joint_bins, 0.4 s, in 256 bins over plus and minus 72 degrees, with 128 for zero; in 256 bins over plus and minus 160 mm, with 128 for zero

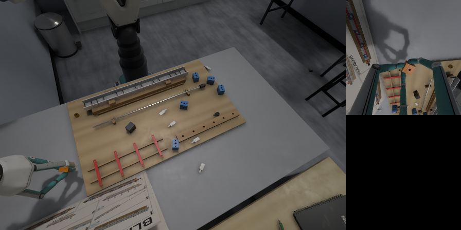R joints 109 59 -114 68 -66 86 36, 594 -386 57, -13 22 -97, -84 49 23, 18, tips 0 -3 198, 21 11 199, -18 10 199. Torso joints 247. Base. Camera 819 -149 607, -43 23 -87, 43 90 3

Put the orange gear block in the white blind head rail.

118 127 136 120 141 137 70 5 128 128 128 128 128 128 128 128 128 128 128 128 128
